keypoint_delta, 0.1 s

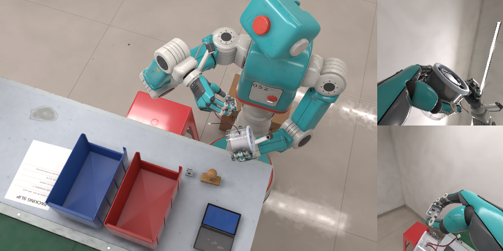R 109 733 426, 86 48 -17, -4 -27 -96, 19, tips 9 14 83, 16 43 84, 5 43 84, -6 28 37, -14 27 34. L 154 877 410, -35 -91 24, 2 24 97, 59, tips 10 4 82, 14 -66 82, 3 -65 84, -8 -65 82, -19 -69 67. Camera 1228, 2 89 45, 100 -3 0

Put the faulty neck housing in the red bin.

R493488502489506455487510486t503522493i499490497m499489495r500500500l500500500 L500500500500496486500503514t502459494i500520502m501517498r500509501
